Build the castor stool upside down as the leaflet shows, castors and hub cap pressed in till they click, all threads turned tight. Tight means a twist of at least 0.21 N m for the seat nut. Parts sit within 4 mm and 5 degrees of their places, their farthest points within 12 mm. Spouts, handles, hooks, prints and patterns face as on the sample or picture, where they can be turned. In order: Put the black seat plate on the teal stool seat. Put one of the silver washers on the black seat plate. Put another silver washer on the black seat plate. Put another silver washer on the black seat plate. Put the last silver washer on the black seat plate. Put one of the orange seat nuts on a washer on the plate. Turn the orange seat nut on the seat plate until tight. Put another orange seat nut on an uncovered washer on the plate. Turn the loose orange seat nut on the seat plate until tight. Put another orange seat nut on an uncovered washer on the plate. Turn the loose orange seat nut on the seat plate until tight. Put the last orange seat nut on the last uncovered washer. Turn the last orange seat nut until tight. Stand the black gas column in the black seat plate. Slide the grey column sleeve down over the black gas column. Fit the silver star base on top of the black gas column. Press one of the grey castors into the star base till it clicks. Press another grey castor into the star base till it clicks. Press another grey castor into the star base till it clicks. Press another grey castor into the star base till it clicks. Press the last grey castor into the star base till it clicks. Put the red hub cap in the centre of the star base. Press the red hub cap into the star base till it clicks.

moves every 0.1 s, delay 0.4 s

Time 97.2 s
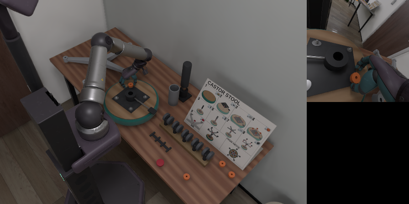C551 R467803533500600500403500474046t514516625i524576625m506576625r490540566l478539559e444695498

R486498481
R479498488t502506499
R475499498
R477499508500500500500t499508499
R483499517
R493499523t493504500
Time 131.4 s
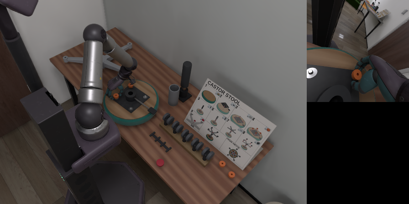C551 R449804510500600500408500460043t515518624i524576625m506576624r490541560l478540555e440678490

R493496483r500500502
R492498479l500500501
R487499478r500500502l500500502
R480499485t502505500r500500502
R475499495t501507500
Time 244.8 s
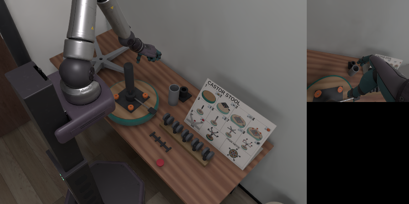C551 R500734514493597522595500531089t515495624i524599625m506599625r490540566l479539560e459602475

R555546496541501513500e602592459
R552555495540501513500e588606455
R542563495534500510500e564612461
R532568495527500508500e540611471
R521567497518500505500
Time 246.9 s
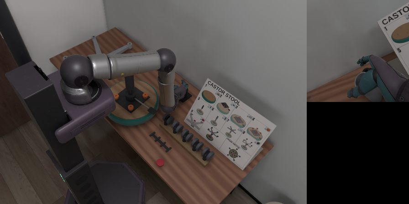C551 R537785517473539588595500530089t515495624i524599625m506599625r490540566l479539560e515682452

R499522499
R499516499
R499510499500500500500
hold
hold
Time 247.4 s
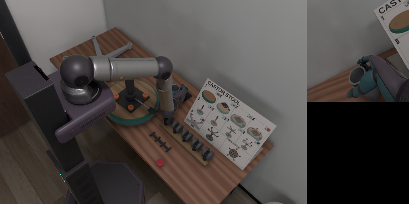C551 R537796517473539588595500530089t515495624i524599625m506599625r490540566l479539560e511693451

hold
Rt500505500i500495500m500495500
hold
Rt500505500m500495500
Rt500505500i500496500m500495500
Rt500505500i500496500m500495500
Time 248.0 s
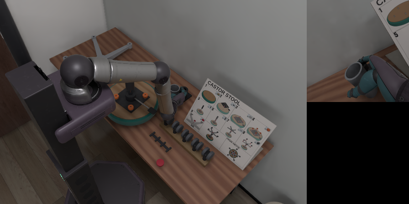C551 R537799517472539588595500530087t515496624i524598626m506598625r490540566l479539560e510696450

Rt500505500i500496500m500495500
Rt500505500i500496500m500495500
Rt500504500i500496500m500495500
Rt500504500i500496500m500495500
Rt500504500i500496500m500495500
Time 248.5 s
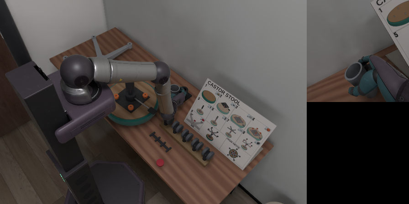C551 R537799517473539588595500530070t515505624i524590626m506589625r490540566l479539560e510696450

Rt500504500i500495500m500495500
Rt500499500i500495500m500501500
Rt500499500i500495500m500501500
Rt500504500i500499500m500498500
Rt501512499i500497499m500494499r500501498l500501498
Rt501519499i499494500m500491499r500500497l501500497
Rt501519498i499492499m500491498l501501497
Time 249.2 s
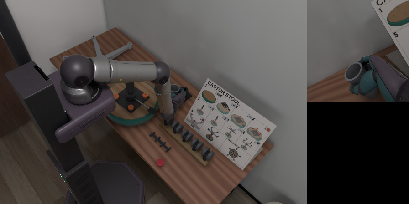C551 R537799517473539588595500530061t515507624i524582626m506584625r490540566l479539560e510696450

R500495500t501518498i499490499m500489498r500500497l501501497
R500490500r500500497
R500481500r500500497l500500498
R499476499t501518498r500500497l500500498
R499475499
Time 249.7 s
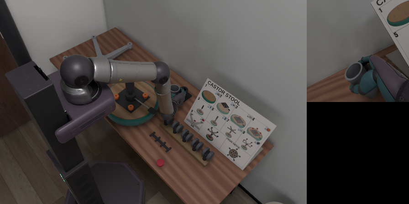C551 R537798517473539588595500530057t515511624i523582625m506583625r490540562l479540556e510696450

R499479499r500501497l500501498
hold
hold
Rr499501498l500501498
R500498499
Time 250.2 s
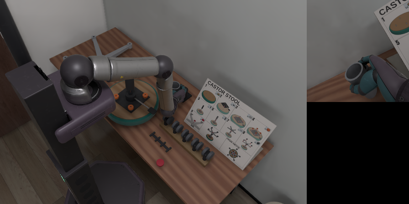C551 R537790517473539588596500530057t515510624i523581625m506582625r490540559l479540553e513687451

hold
Rr500502499
R500495499
R500488500
R504478500
R511467500
R524462501
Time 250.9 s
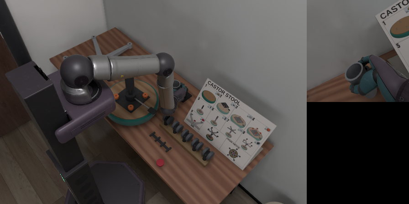C551 R537789517473539588595500530057t515510624i523581625m506582625r490543556l478542551e514685451

R540462502
R549468503
R550476503
R542483502
R531489501
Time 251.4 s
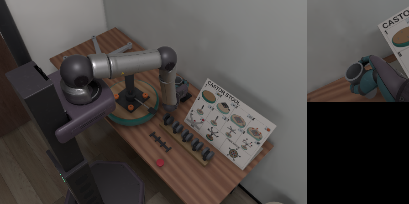C551 R542778517473539588595500530057t515510624i523581625m506582625r490543555l478542551e517674451

R519493500
R509496500
hold
hold
hold
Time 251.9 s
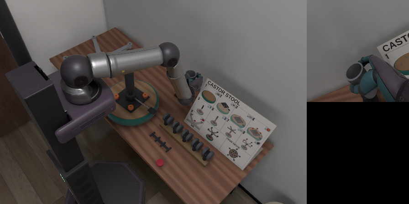C551 R561769519472539588595500530057t515510624i523581625m506583625r490543555l478542551e518671449

hold
hold
hold
R498499500
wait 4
B500508500
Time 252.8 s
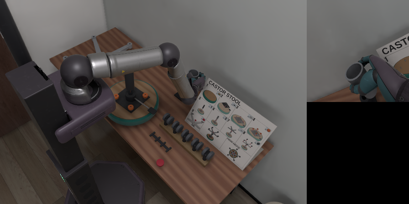C551 R561769519473539588595500530057t515510624i523581625m506582625r490543555l478542551e518671449

B500521500
B499536500
B499548500
B499556499
B500559499
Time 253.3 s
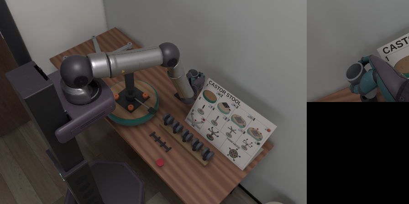C551 R558769523472539588595500530057t515510624i523581625m506583625r490543555l478542551e515671452

B500557499
B500550500
B499540500
B499528500
B500514500
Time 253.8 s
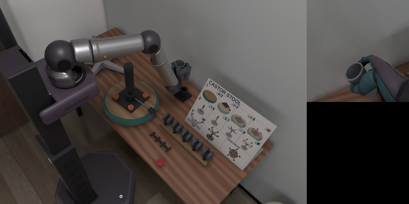C551 R537769546473539588596500530057t515510624i523581625m506582625r490543555l478542551e495671474

hold
hold
hold
hold
hold
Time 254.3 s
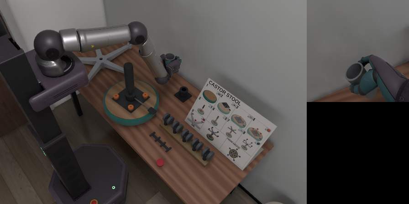C551 R530769553473539588596500530057t515510624i523581625m506582625r490543555l478542551e486671483

hold
hold
hold
R499491499
R499482499
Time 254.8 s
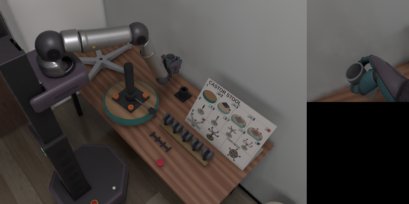C551 R530769553473539588596500530057t515510624i523581625m506582625r490543555l478542551e487671483

R497467498
R495455496
R489442493500499500500
R483434488
R475430483500498500500
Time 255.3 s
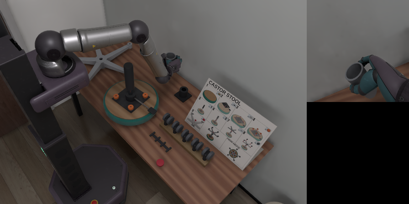C551 R530764553473539588596500529057t515510624i523581625m506582625r490543555l478542551e487666483

R468432478499497500500
R460436473499496499500
R454442470499495499500
R449448466499495499500
R446453464499495500500e474448485
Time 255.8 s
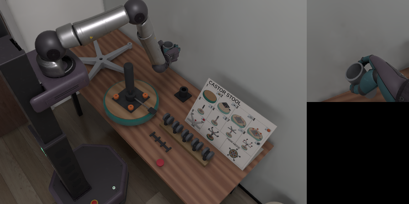C551 R523737548472540587595500531057t515510624i523581625m506582625r490543555l478542551e485637480

R443459462499495500500
R441463461499495500500
R440467459
R440471459500497500500
R442480461
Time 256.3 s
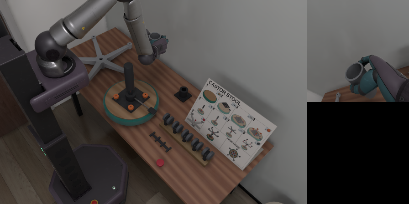C551 R502716533467542585593500536057t515510624i523581625m506582625r490543555l478542551e474612474

R448490465500498500500
R461504474
R475515483
R486521491
R494519495
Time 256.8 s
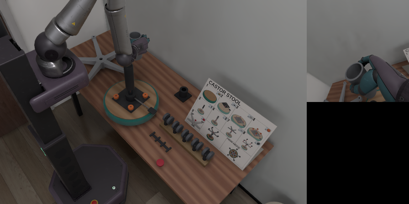C551 R476705515465543583592500539057t515510624i523581625m506582625r490543555l478542551e466599465

R497512498
hold
hold
R499500499
hold
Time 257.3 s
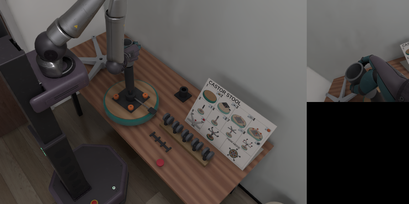C551 R471712512464543583592500540057t515510624i523581625m506582625r490543555l478542551e473606464

hold
R500504499
R500507499499500500500
R500510499
R499509499e506510506
R499509499
R499508499
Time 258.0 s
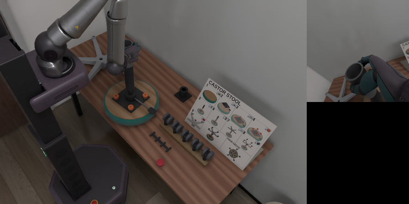C551 R471713512464543583592500540057t515510624i523581625m506582625r490543555l478542551e474608465

hold
hold
hold
hold
R499508500
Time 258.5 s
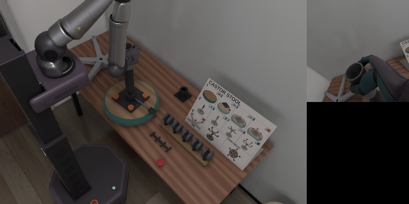C551 R471717511464544582592500540057t515510624i523581625m506582625r490543555l478542551e477612466

R499517500
R499530500
R499540499
R499546499
R499549499
R499550500
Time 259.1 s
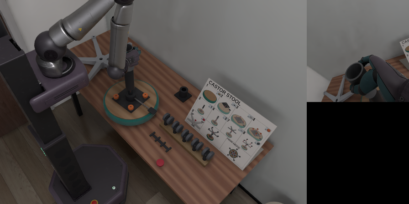C551 R471722512464544582592500540057t515510624i523581625m506582625r490543555l478542551e480618467

R498550500
R499549500
R499549499
R499550499e505552503
R499549499t500518498i500492500
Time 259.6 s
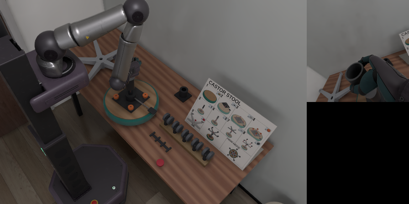C551 R471741512464543582592500540056t515510624i523581625m506582625r490543555l478542551e490641467

R499543500
R498535499
R499525499
R499517499
hold
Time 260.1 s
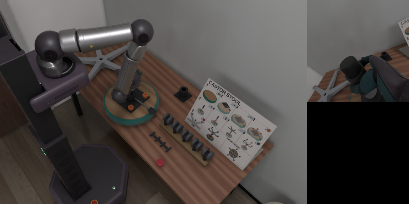C551 R471764512464543583592500540056t514511624i524581625m506583625r490543555l478542551e492663468

hold
hold
R499500499t502518498
hold
hold
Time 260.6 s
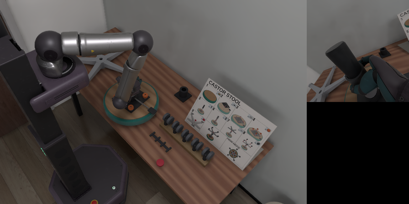C551 R471772512464543583592500540056t514511624i524581626m506583625r490543555l478542551e492670467

hold
Rt501514499i499494500m500492499
Rt500505500i500498500m500497500
Rt500499500i500501500m500501500
Rt500497500i500503500m500503500
Rt500495500i500505500m500505500
Rt500484500i500517500m500517500r500498504l500499504
Rt500486500i500515500m500513500l500499503
Rt500492499i500510499r500498507l501498506
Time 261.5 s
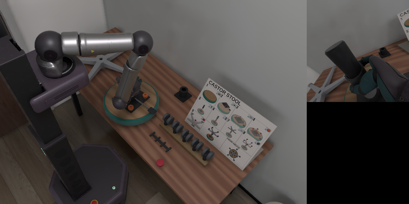C551 R471772512464544582592500540060t515509624i524582626m506584625r490543555l478542551e492670467

Rt500499500l500500503
Rr500500502l500500503
Ri499500500r500500502l500500502
Rr500499503
hold
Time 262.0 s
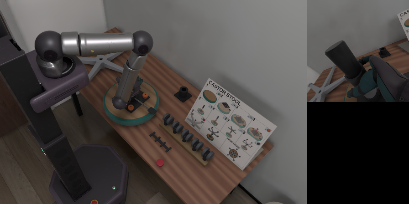C551 R471772512464544582592500540089t515495624i524599626m506599626r490541561l478540555e492670467

Rr500500502l501500501
hold
R501499496t500493499i500507499m500508500
R504498489l500499501
R508496480
R511495472
R512494469
R512494468
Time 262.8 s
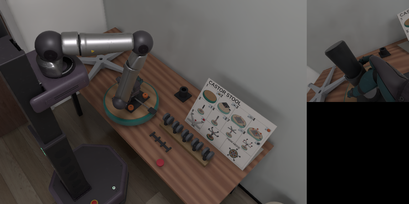C551 R471772511464544582592500540096t515491624i523603625m506603626r490540566l479540559e492670467

R509491474
R506486483
R503476491
R501463496499499499500
R499449499498498499500
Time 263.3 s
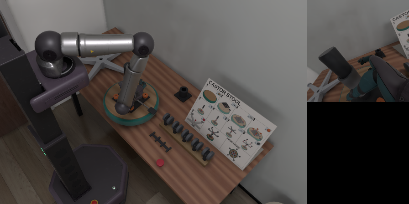C551 R477769499464544582592500540096t515488623i523606624m506607626r490540566l479539560e493667461

R497437503498497499500e492432515
R493430510497496498500e484423521
R488428520496494498500e474417527
R481436534493492496500
R475448548491490495500
